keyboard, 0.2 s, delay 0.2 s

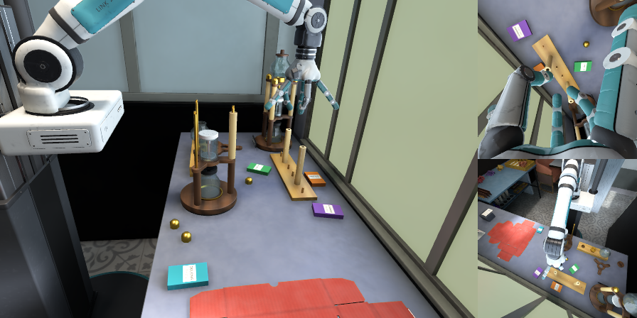R 198 226 866, -1 100 -1, -19 0 98, 35, tips 0 -25 146, 112 -36 130, 15 21 147, -15 20 146, -113 -36 129. Base. Camera 531, 2 43 90, 100 -4 0

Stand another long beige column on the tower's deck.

> d8 f34 w3 q1
